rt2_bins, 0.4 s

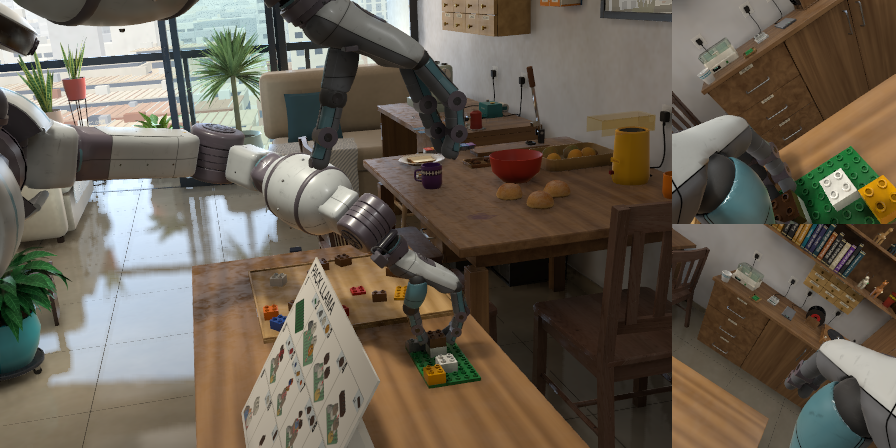R 600 -348 508, 0 0 -100, 100 0 0, 119, tips 21 -14 152, 30 130 154, 6 130 155. L 795 86 48, -1 -3 -100, -100 6 1, 28, tips 21 -32 153, 33 -82 155, 9 -81 154. Base. Camera 391 -1149 684, 17 94 -30, 98 -21 -7

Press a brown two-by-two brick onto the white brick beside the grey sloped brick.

0 128 128 128 128 128 128 0 128 128 128 128 128 128 128 128 128 128 129 137 129 128 127 166 128 134 128 128 121 128 128 120 128 128 128 128
